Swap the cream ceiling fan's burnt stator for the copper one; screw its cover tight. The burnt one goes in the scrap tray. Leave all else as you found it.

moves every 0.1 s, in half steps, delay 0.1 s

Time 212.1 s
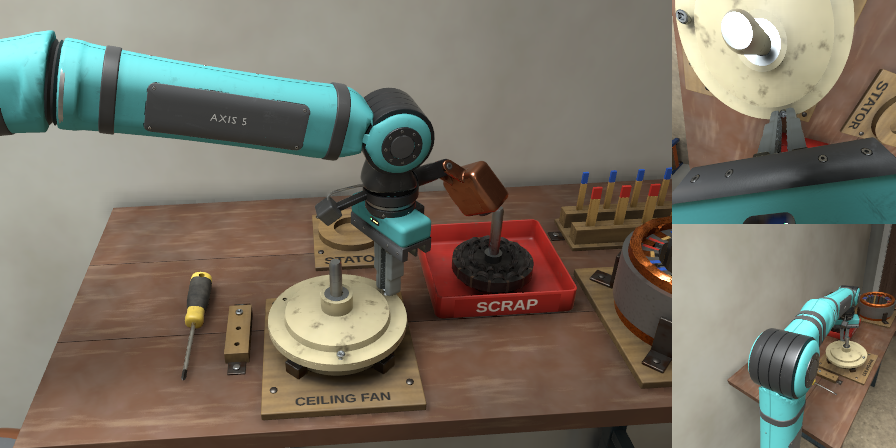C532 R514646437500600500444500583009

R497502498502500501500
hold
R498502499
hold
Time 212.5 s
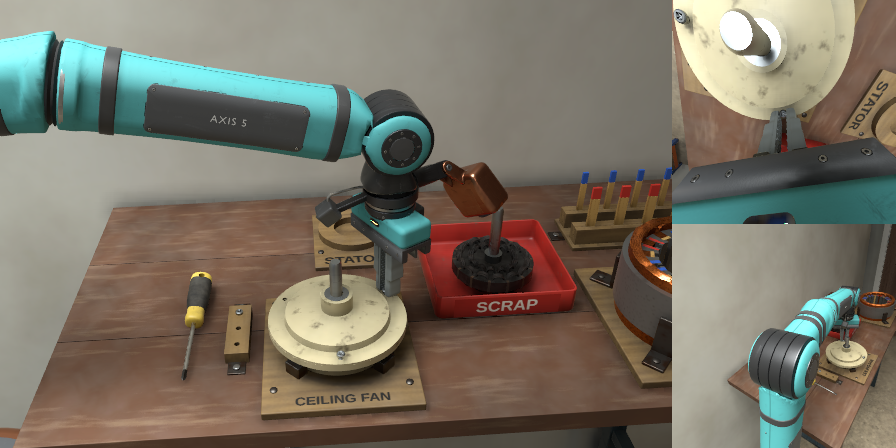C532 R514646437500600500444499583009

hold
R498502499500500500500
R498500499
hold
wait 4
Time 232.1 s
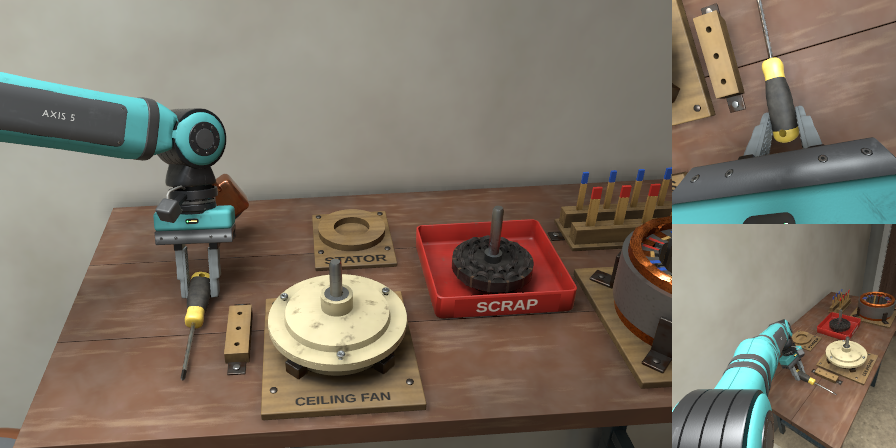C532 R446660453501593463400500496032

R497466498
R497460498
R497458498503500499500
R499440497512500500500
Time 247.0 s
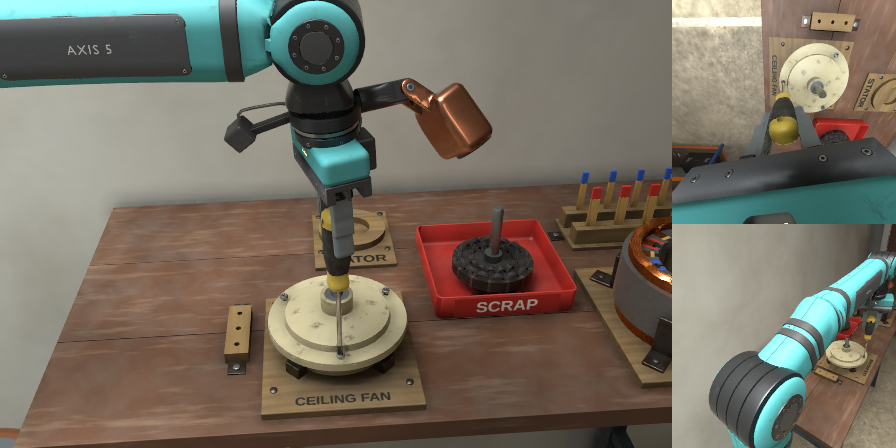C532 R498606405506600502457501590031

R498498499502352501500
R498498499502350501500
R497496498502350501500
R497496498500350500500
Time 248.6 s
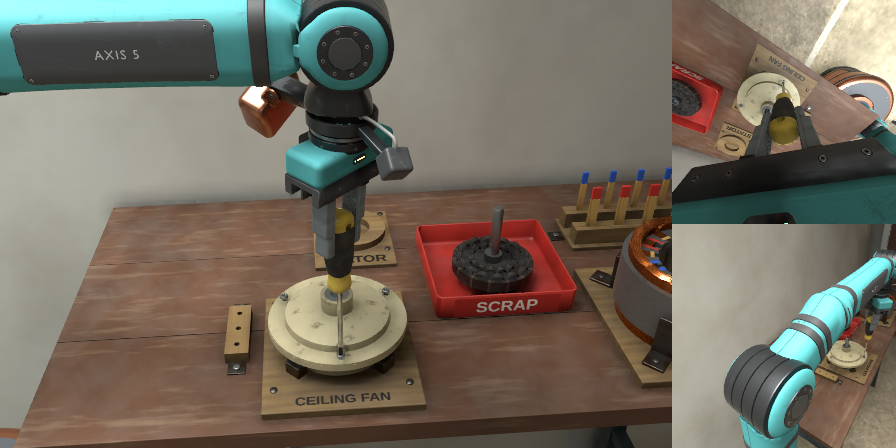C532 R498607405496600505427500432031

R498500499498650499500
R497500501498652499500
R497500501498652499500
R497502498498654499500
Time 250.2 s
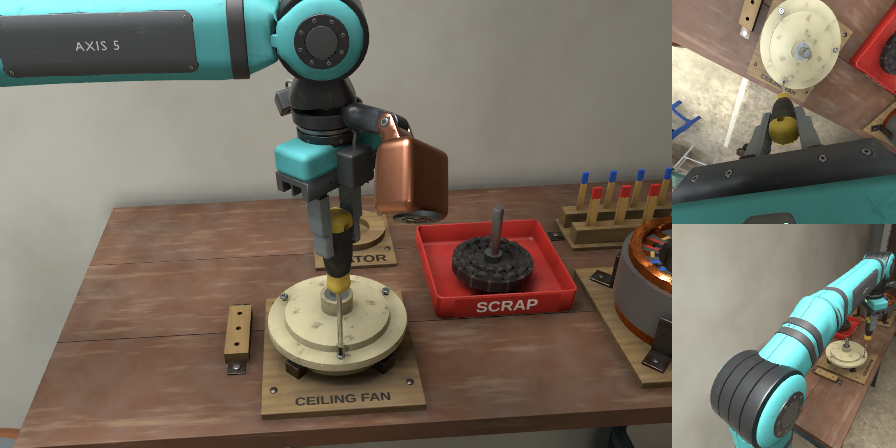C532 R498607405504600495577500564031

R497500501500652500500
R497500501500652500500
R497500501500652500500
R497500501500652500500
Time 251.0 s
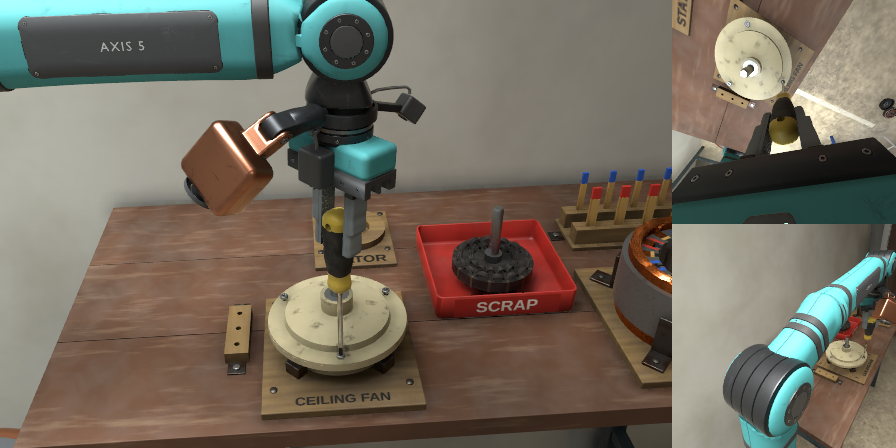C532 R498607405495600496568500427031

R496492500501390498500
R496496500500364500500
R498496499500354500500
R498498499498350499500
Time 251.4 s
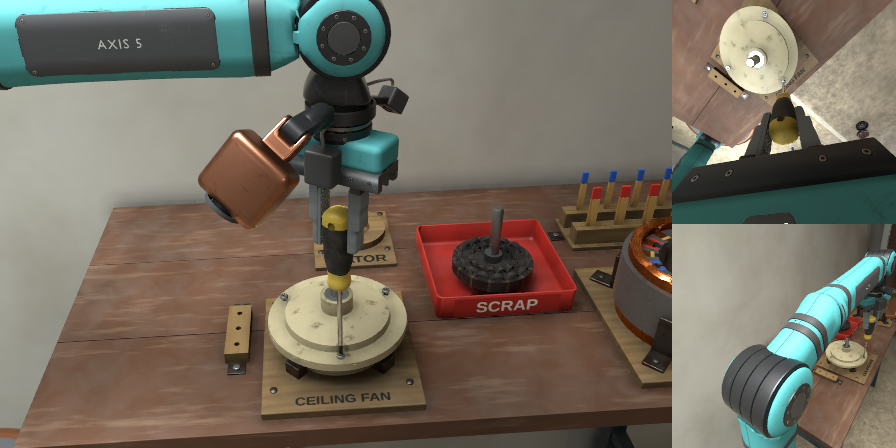C532 R498606405497600494592501461031

R498498499501350498500
R497498501501350498500
R497496501501350498500
R497496501501350498500
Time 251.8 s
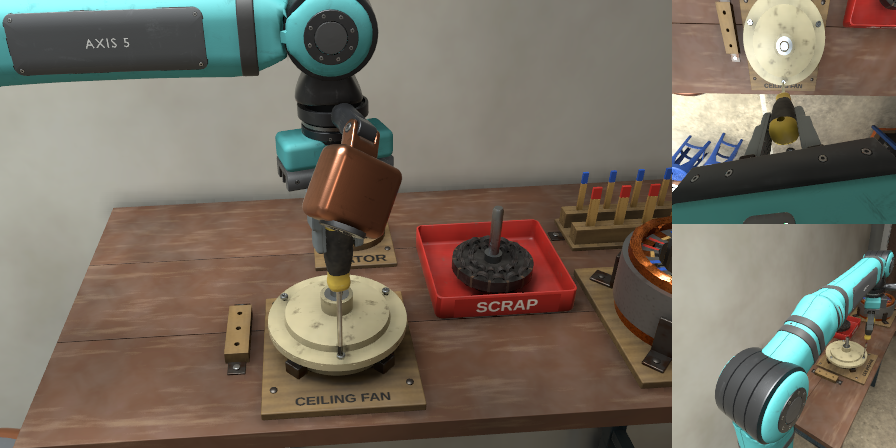C532 R498606405502600494592501540031

R498496499501350498500
R497496498501352498500
R498496499501354498500
R498496499500356500500
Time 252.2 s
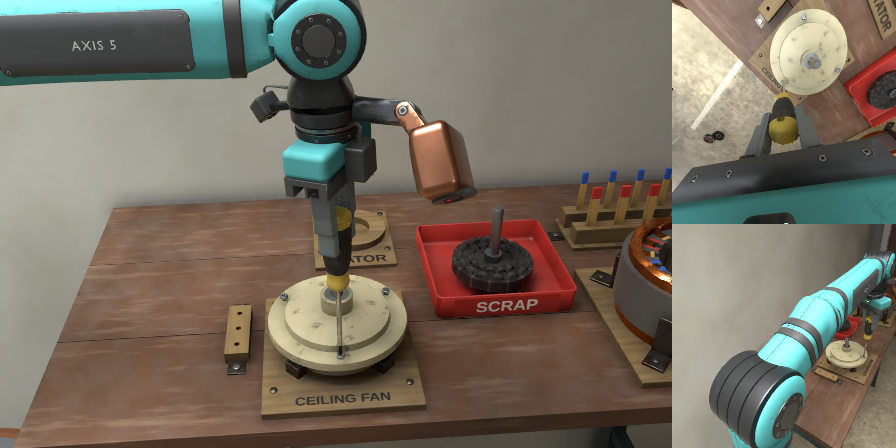C532 R498606405506600497534500594031

R498498499500356500500
R498498499500356500500
R497498501502354501500
R496496500502352501500
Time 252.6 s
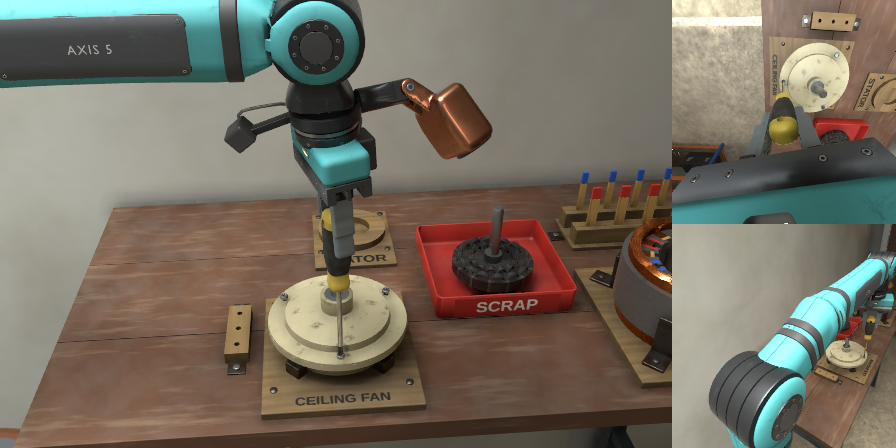C532 R498606405506600502457501590031

R497496501502350501500
R497496498502350501500
R497498498500350500500
R497498498500350500500
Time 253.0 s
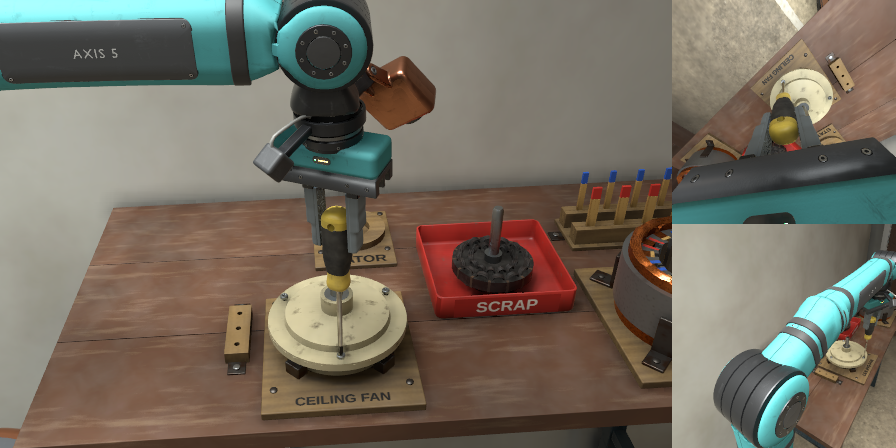C532 R498606406502600506405500531031

R498498499500350500500
R498502499502350501500
R498504499502378501500
R498504499501460503500
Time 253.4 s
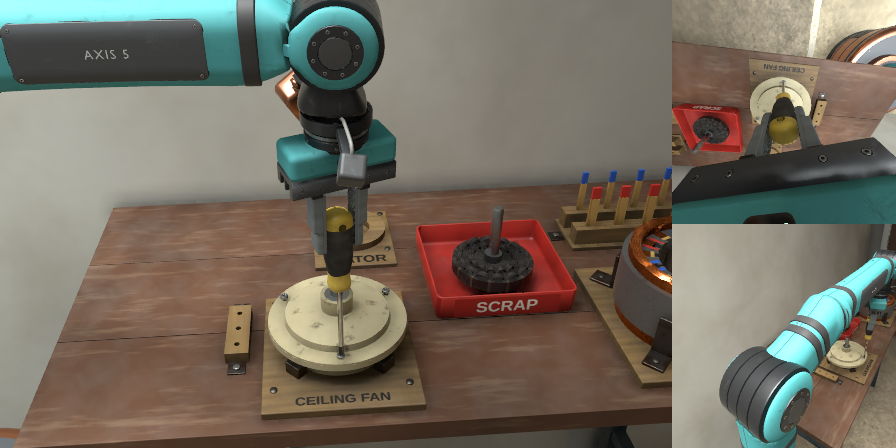C532 R498606405498600506412501452031

R498502499500546500500
R497500501498612499500
R497500501498640499500
R498502499500648500500
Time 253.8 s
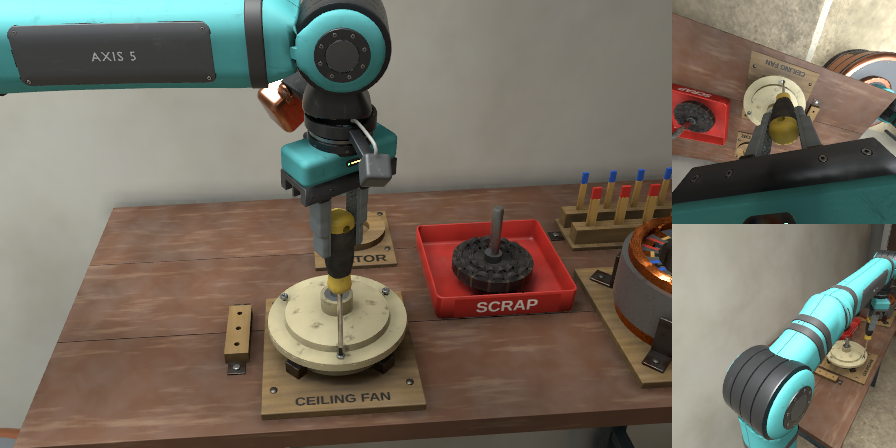C532 R498607405497600506413500451031

R498502499500650500500
R498502499500650500500
R497500498500650500500
R496500500498650499500
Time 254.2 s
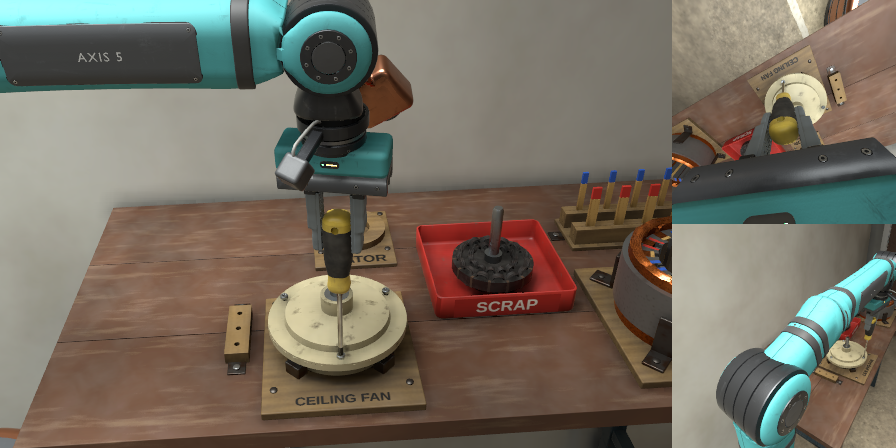C532 R498607405502600506404500528031

R497500498500648500500
R497500501498646499500
R498502499500646500500
R497502501500644500500
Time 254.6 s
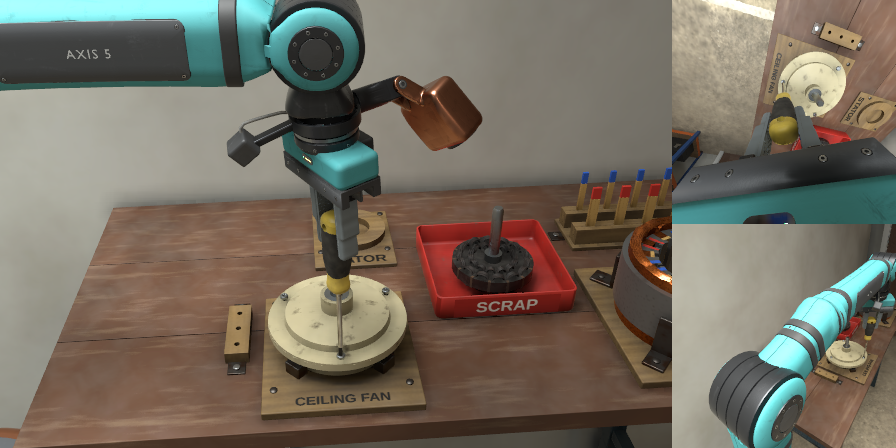C532 R498607405506600503454500589031

R497500501500646500500
R497500501500648500500
R497500501499650502500
R498500499500650500500
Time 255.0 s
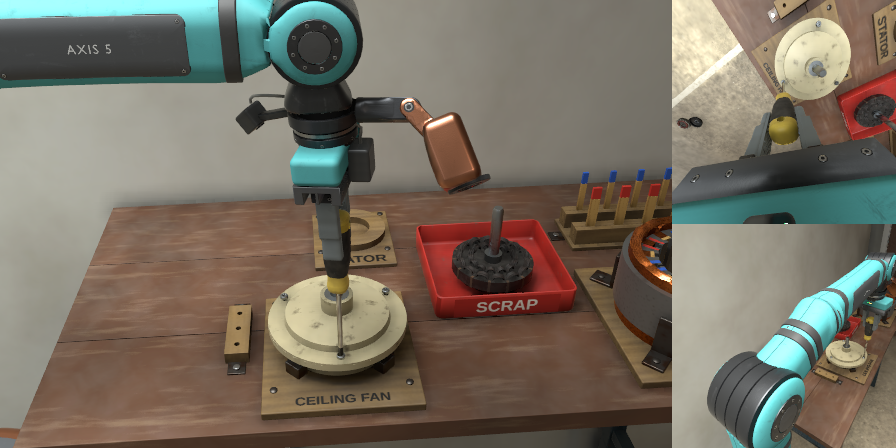C532 R498607405506600498531500595031

R497500501500650500500
R497502501500650500500
R497502501500652500500
R497500501500652500500
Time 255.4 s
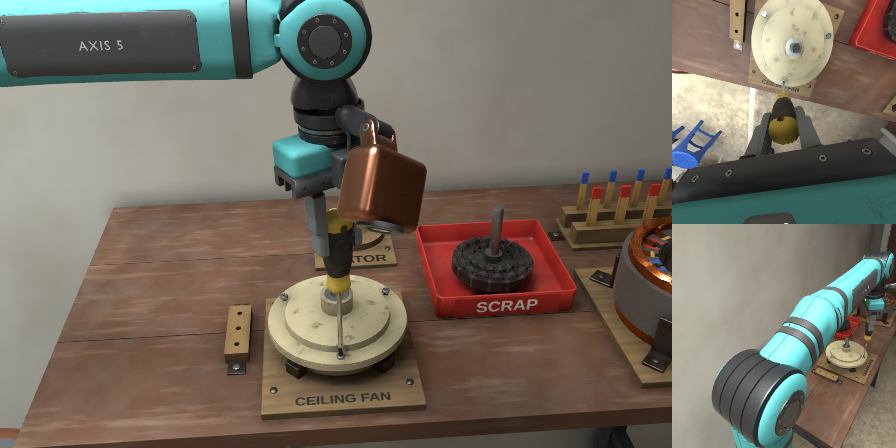C532 R498607405503600494590500543031

R497500501500652500500
R498500499500650500500
R498500499500648500500
R498500499500614500500
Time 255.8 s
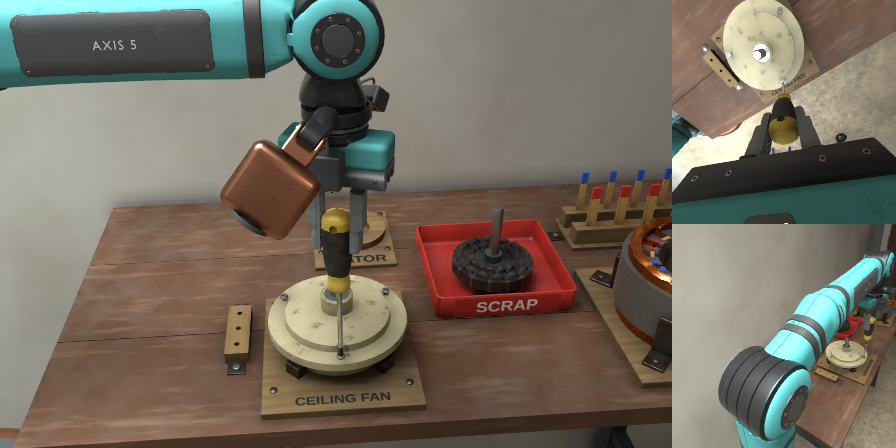C532 R498607405498600494593500463031

R498500499500570500500
hold
hold
hold
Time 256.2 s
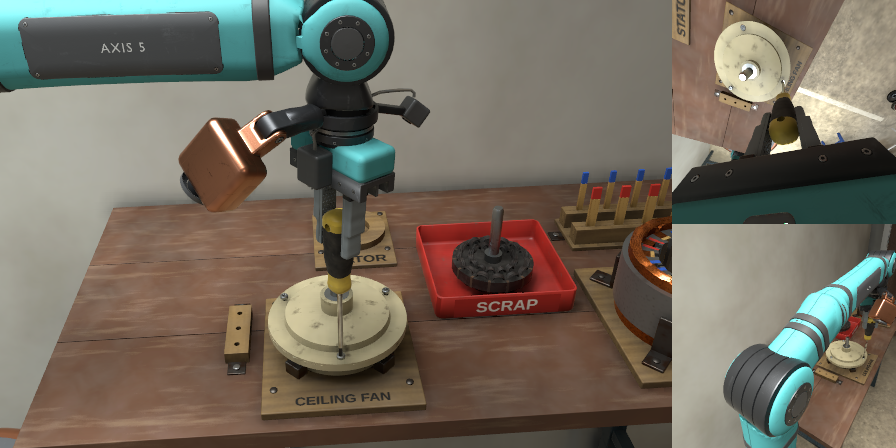C532 R498607405495600496564500424031

R497500501
hold
R497496501
R498492499500482500500
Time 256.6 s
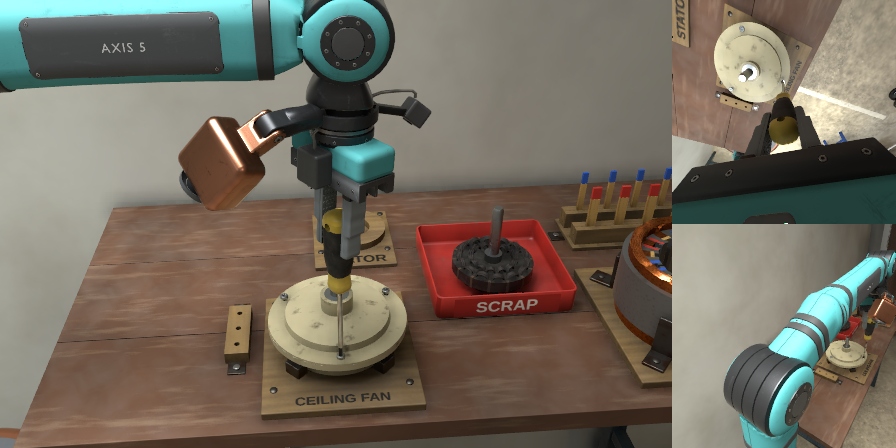C532 R498607405495600496563500423031

R498492499500440500500
R498492499501398498500
R496494500501368498500
R496496500501356498500
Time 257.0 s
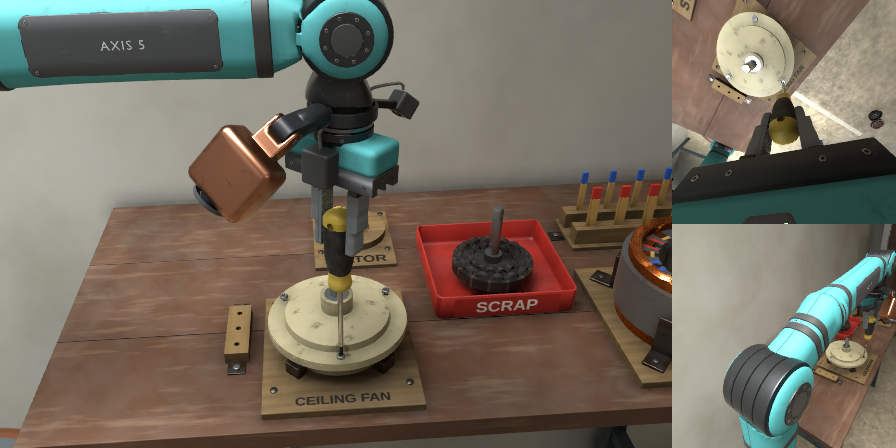C532 R498606405496600495585501447031

R498498499498352499500
R498498499498350499500
R498496499498350499500
R497496501501350498500
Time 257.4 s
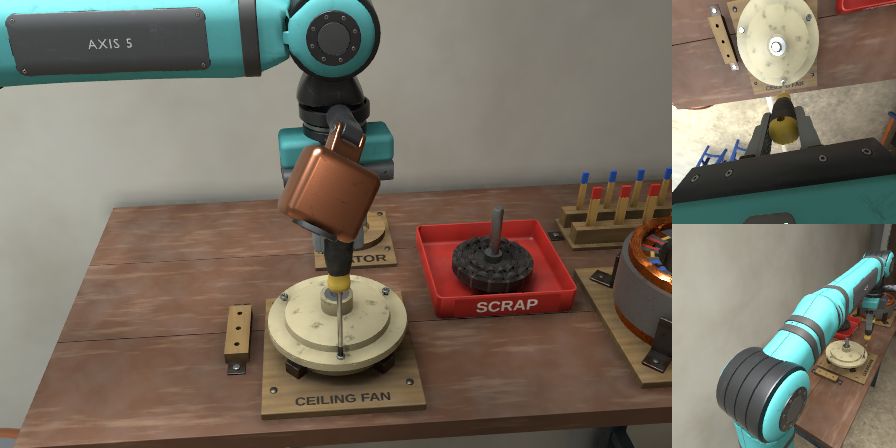C532 R498606405501600493597501525031

R497496501501350498500
R498496499501350498500
R497496498501350498500
R498496499501352498500
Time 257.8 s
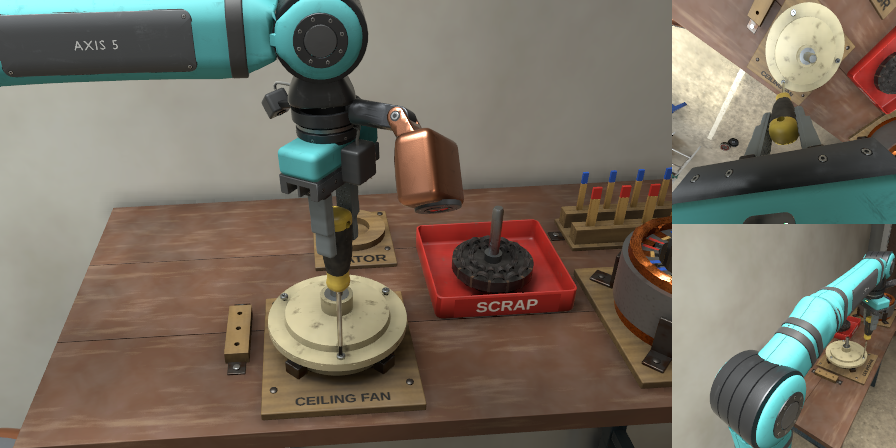C532 R498606405505600496548501587031

R498498499500354500500
R498498499500356500500
R498498499500358500500
R497496501502356501500
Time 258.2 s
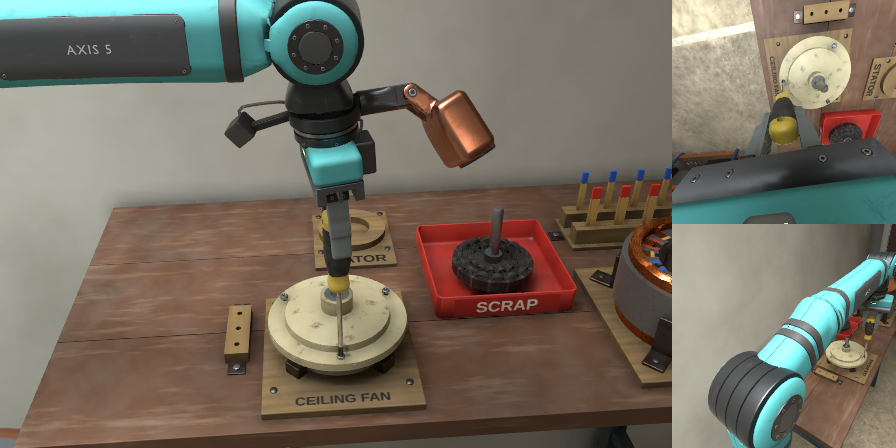C532 R498606405506600501471501596031

R496496500502354501500
R497496501502352501500
R498498499500350500500
R498498499500350500500
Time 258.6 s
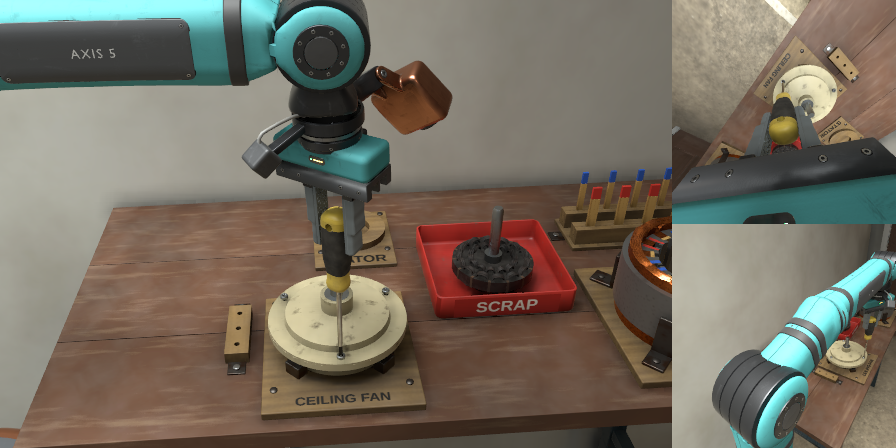C532 R498606406503600505412500547031

R497498498500350500500
R497498498502350501500
R497500498502350501500
R498504499502360501500
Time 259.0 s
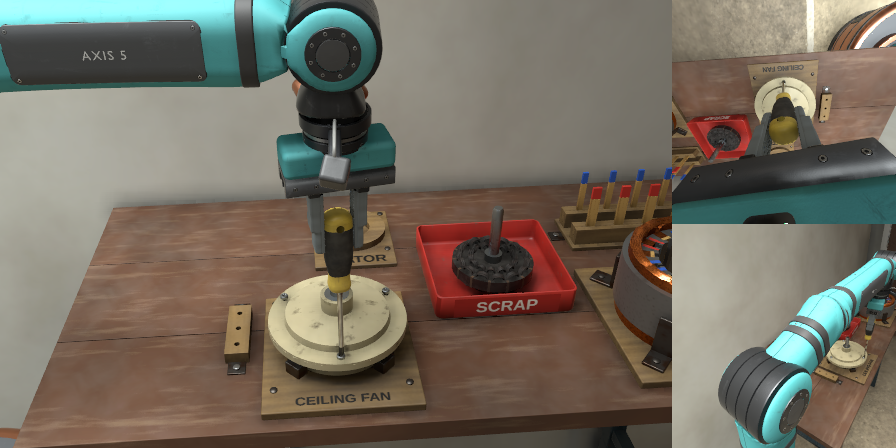C532 R498606405499600506405501468031

R497504501500432500500
R497504501500520500500
R497500501498596499500
R498500499500634500500
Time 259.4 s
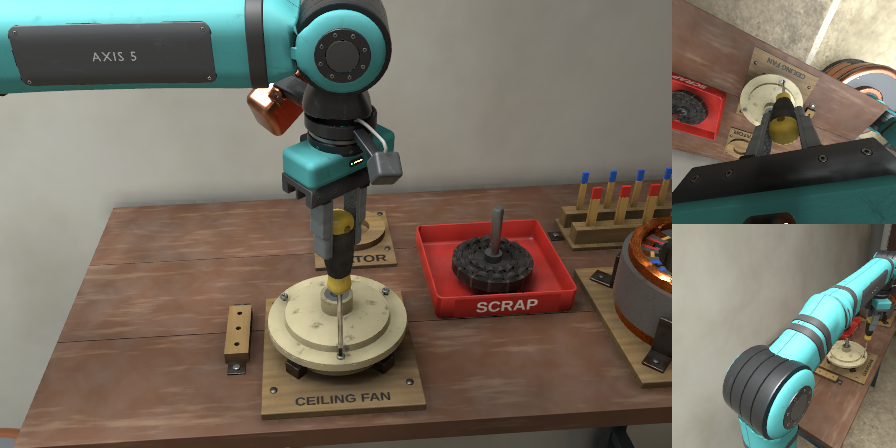C532 R498607405496600505421500439031

R498500499500648500500
R498500499500652500500
R498500499500652500500
R498500499500652500500
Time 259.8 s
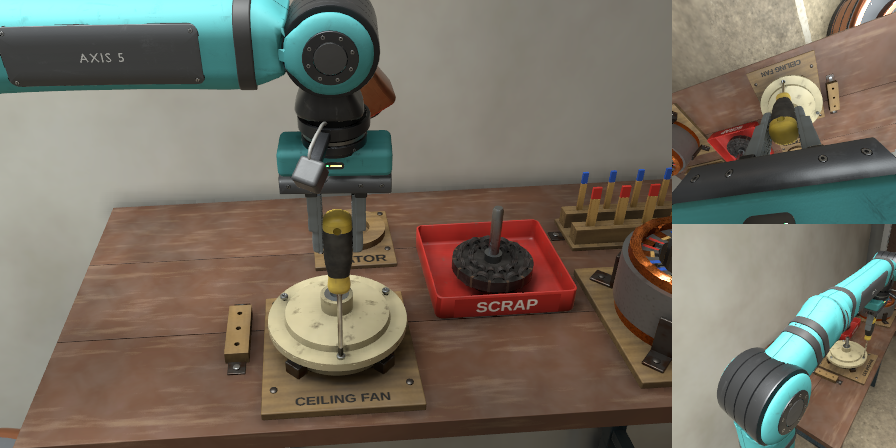C532 R498607405501600506401500512031

R498500499500652500500
R496500500500650500500
R496500500498648499500
R496500500500646500500
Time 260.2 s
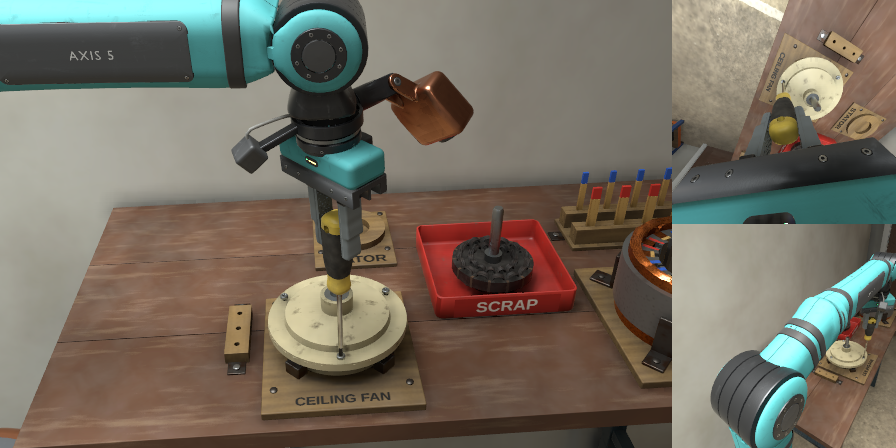C532 R498607405505600504441500581031

R497500501500644500500
R498500499500644500500
R497500501500644500500
R497500501500644500500
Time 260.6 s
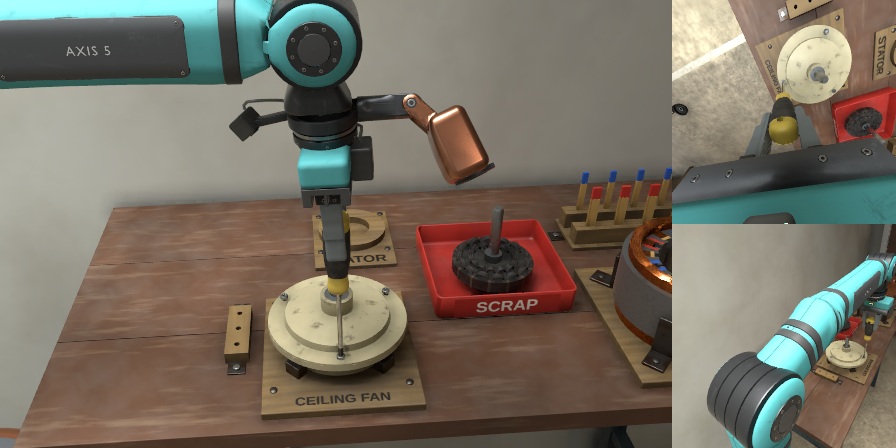C532 R498607405507600499515500599031

R497500501500646500500
R497500501500648500500
R498500499500650500500
R498500499500652500500
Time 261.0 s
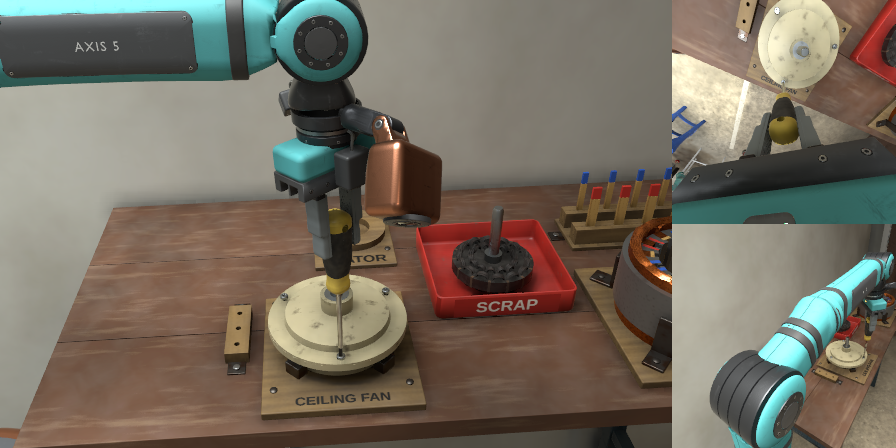C532 R498607405504600494581500559031

R498500499500652500500
R497500501500652500500
R497500501500652500500
R497500501500650500500
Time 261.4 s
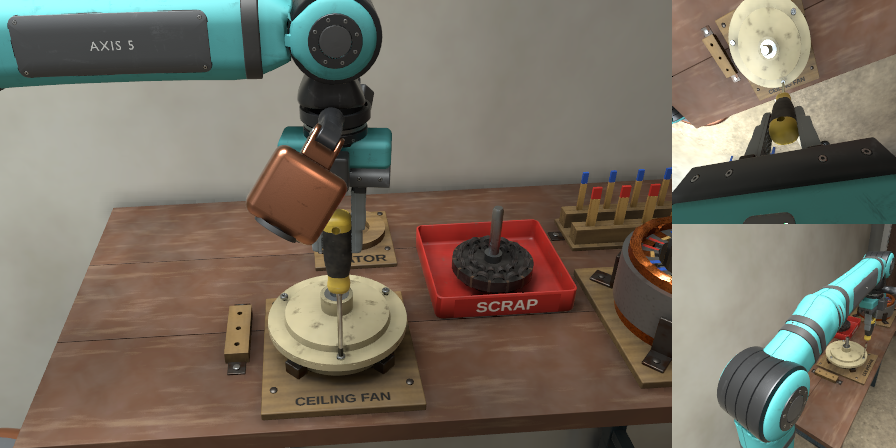C532 R498607405499600494598500481031

R500498500500630500500
R498494499500588500500
R498492499500524500500
R498492499501454498500
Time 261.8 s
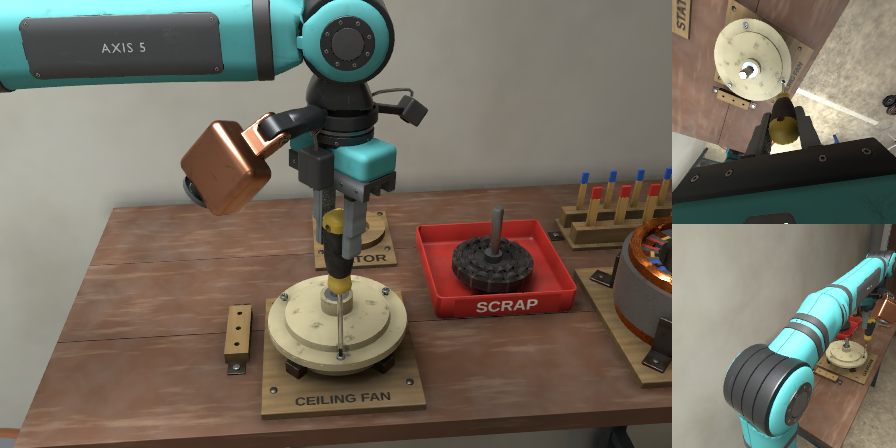C532 R498607405495600496567501425031

R497492501501398498500
R497496501500366500500
R498496499498354499500
R498498499498352499500
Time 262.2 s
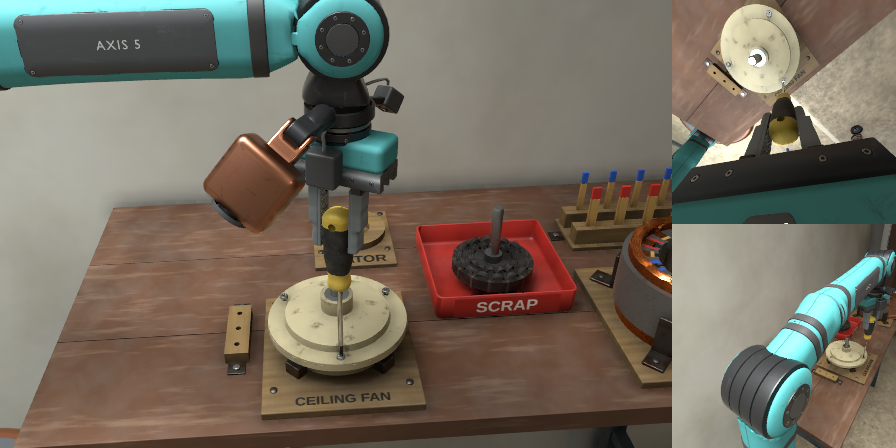C532 R498606405497600494594501467031

R498496499501350498500
R497496501501350498500
R498496499501350498500
R496496500499350497500
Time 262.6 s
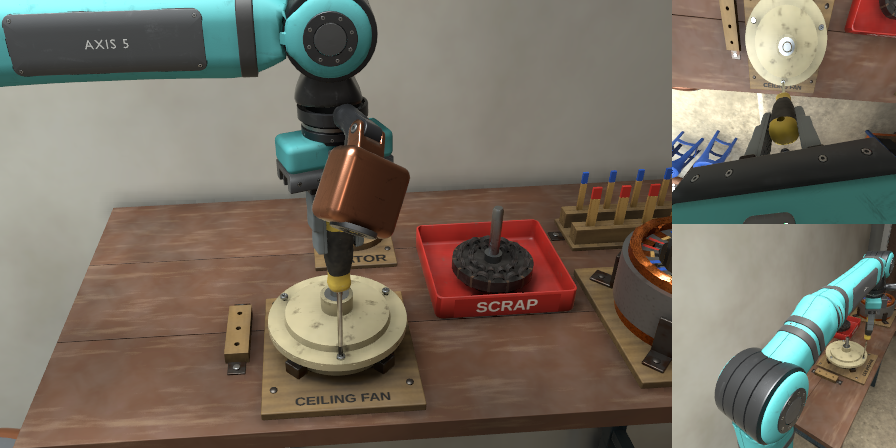C532 R498607405502600494589501546031

R497498498499350497500
R497498498500352500500
R498498499500354500500
R498496499500356500500
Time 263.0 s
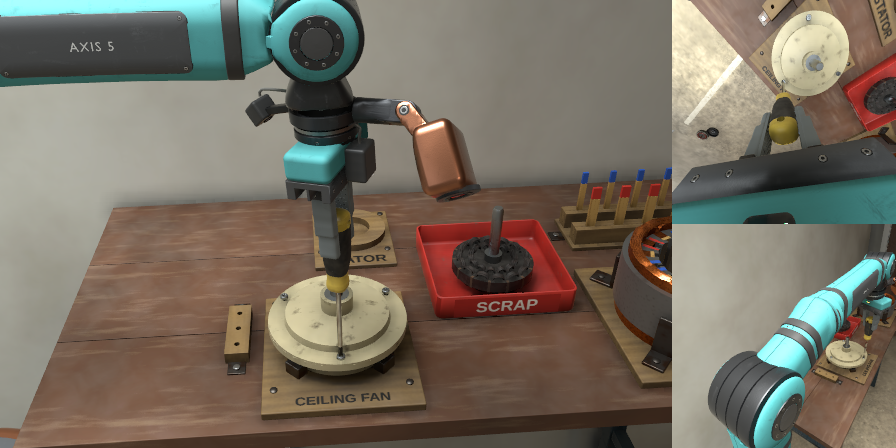C532 R498607405506600497528501596031

R498496499501356498500
R496496500501356498500
R497496501502354501500
R497498501502352501500
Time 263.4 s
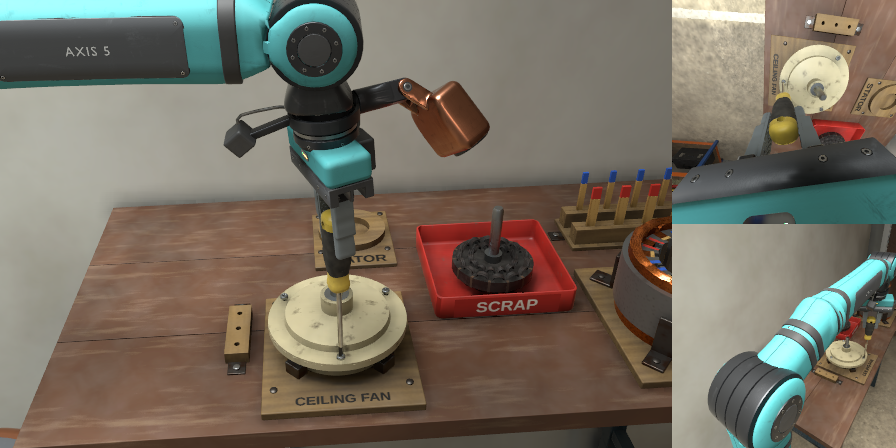C532 R498606405506600502452501588031

R498498499502352501500
R498498499500350500500
R497496498500350500500
R496496500500350500500
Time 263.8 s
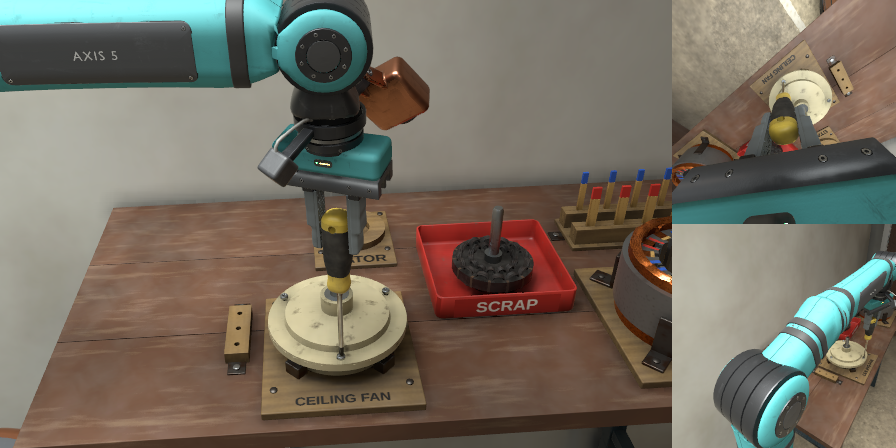C532 R498607405502600506403501526031

R498498499500350500500
R498502499499350502500
R498504499499358502500
R498504499499396502500
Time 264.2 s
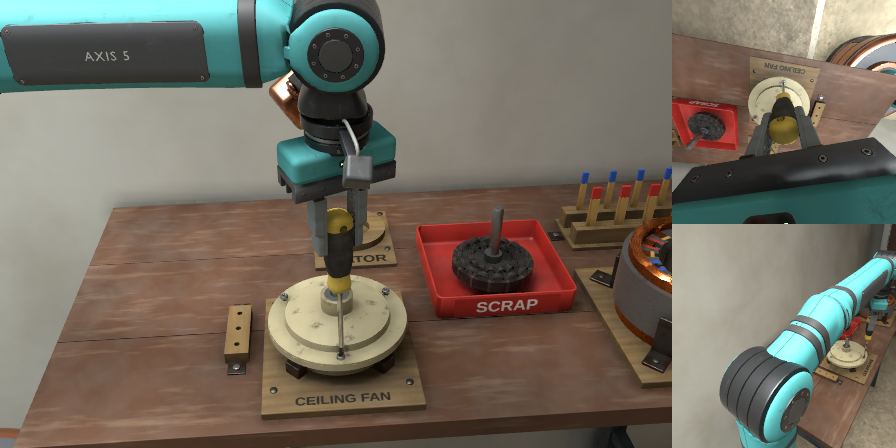C532 R498607405498600506415501447031

R498504499500440500500
hold
hold
hold
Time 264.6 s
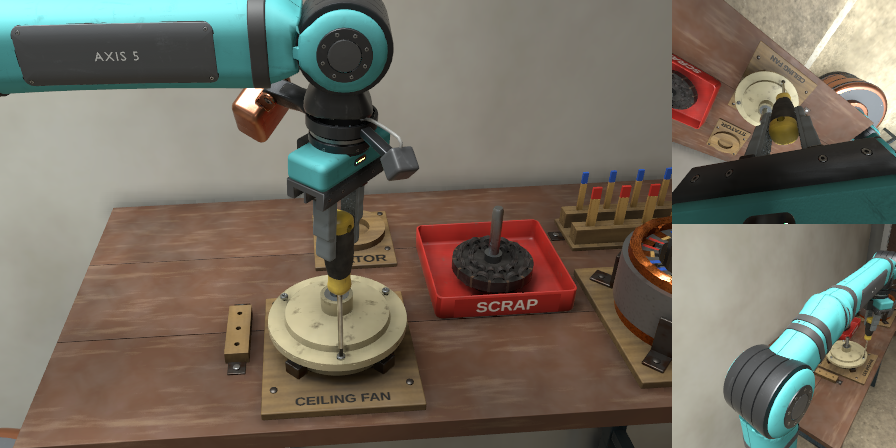C532 R498607405495600504439501421031

hold
R498500499500546500500
R498500499500592500500
R498500499500632500500
R497500501500646500500
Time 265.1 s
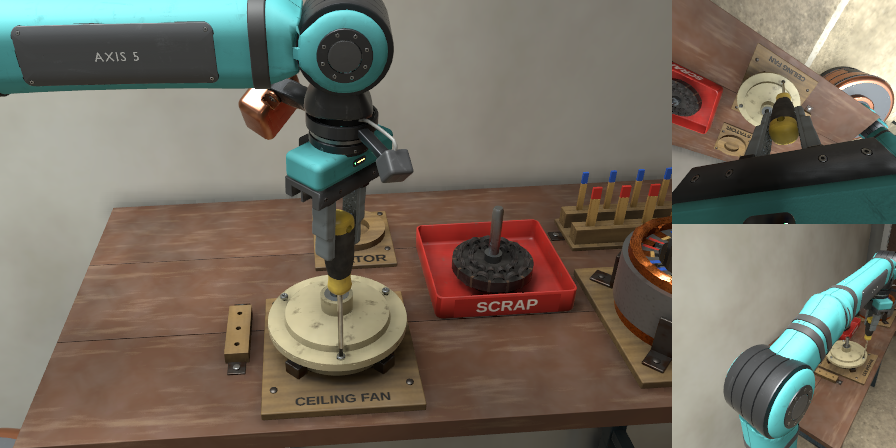C532 R498607405496600505427500432031

R497500501500650500500
R497500501500652500500
R498500499500652500500
R497500498500652500500
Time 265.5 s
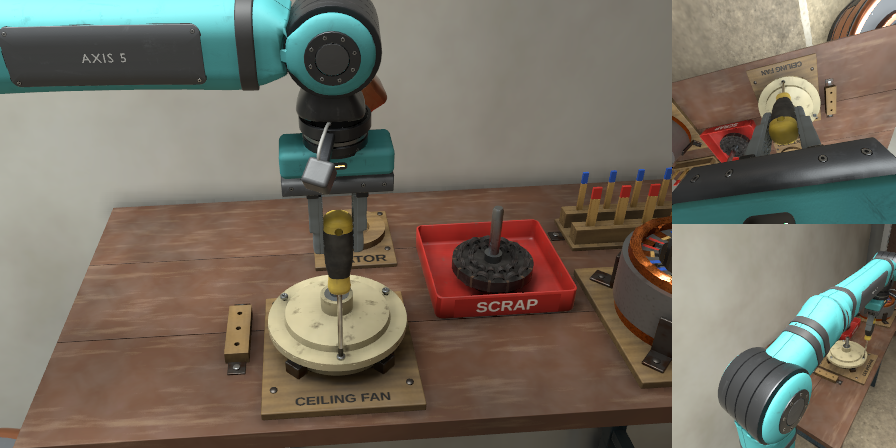C532 R498607405500600506400500504031

R496500500500650500500
R496500500500650500500
R497500501498648499500
R497500501500646500500
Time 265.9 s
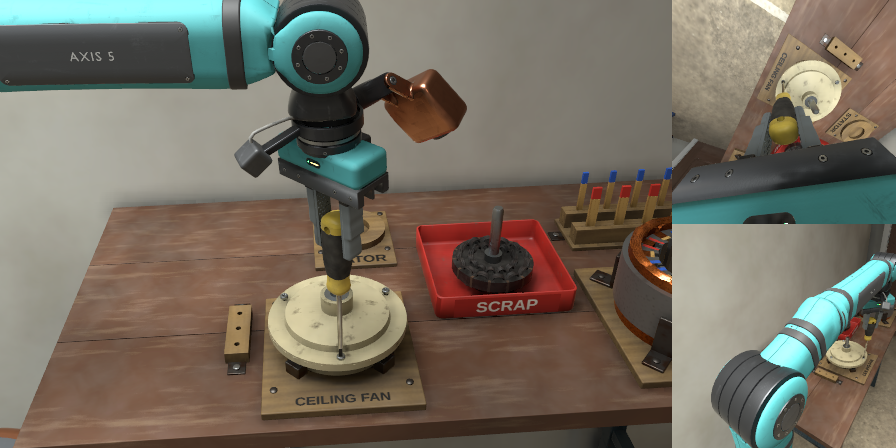C532 R498607405505600504434500575031

R497500501500644500500
R497500501500644500500
R497500501500644500500
R497500501500646500500
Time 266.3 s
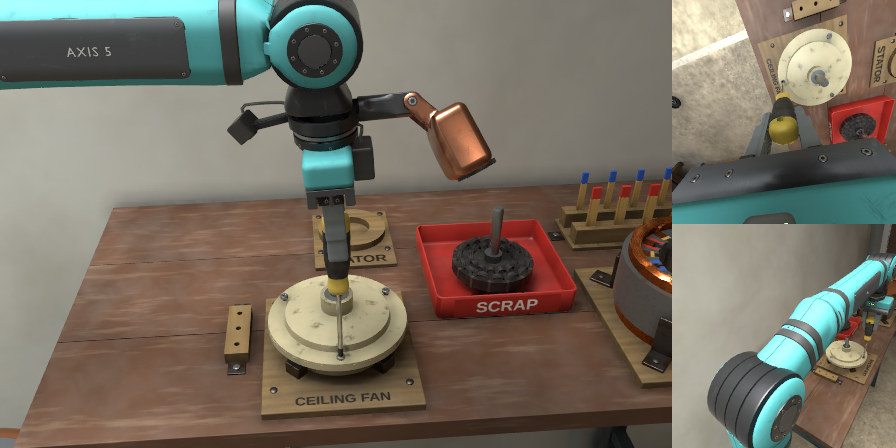C532 R498607405507600499507500600031

R498500499500648500500
R498500499500650500500
R498500499500650500500
R497500501500650500500
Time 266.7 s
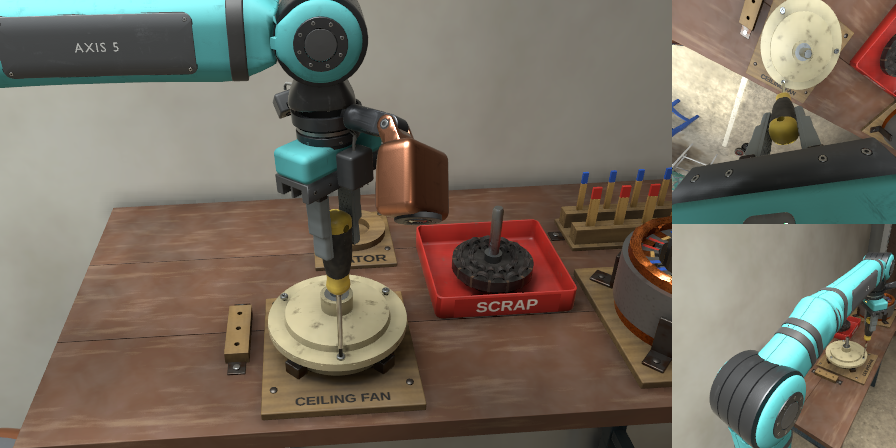C532 R498607405504600495576500565031

R497500501500650500500
R497500501500650500500
R497500501500652500500
R497500501500652500500
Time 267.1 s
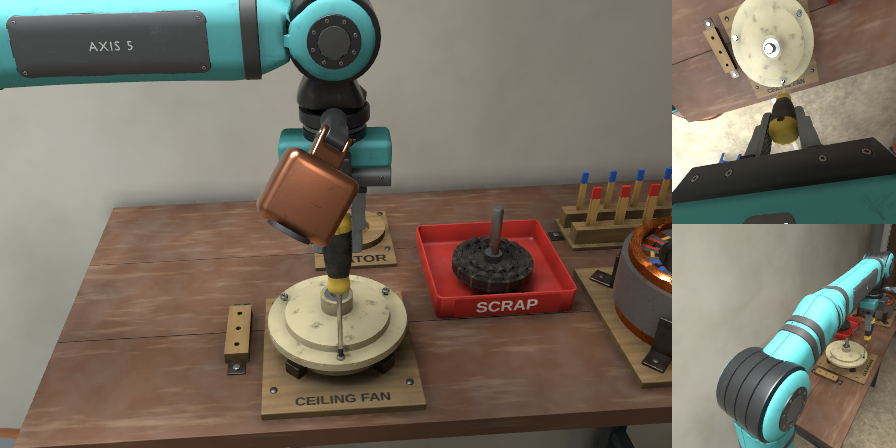C532 R498607405499600494599500490031

R497498501500628500500
R498494499500582500500
R498492499500516500500
R498492499500446500500
